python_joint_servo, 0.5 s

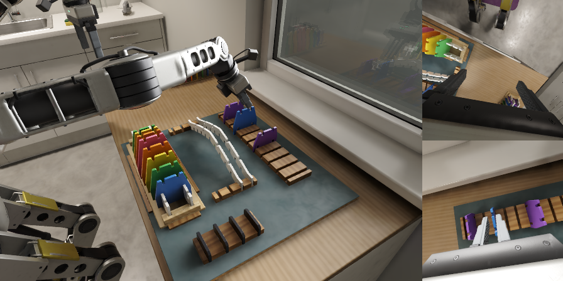R joints 96 22 -109 49 -96 58 45, 700 -241 123, 49 -11 -87, -22 -98 0, 16. L joints 120 32 -93 101 -62 98 -110, 391 104 294, 0 0 -100, 0 100 0, 110. Torso joints 348. Base. Camera 179 -728 528, 48 63 -61, 77 -64 -5
right.servo_j([1.674, 0.391, -1.907, 0.856, -1.667, 1.016, 0.781])
right.gripper.move(0.016)
left.servo_j([2.095, 0.564, -1.617, 1.762, -1.088, 1.714, -1.917])
left.gripper.move(0.110)
torso.move(0.348)
base.move(0.000, 0.000, 0.000)

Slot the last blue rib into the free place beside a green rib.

right.servo_j([1.642, 0.396, -1.914, 0.864, -1.687, 0.972, 0.795])
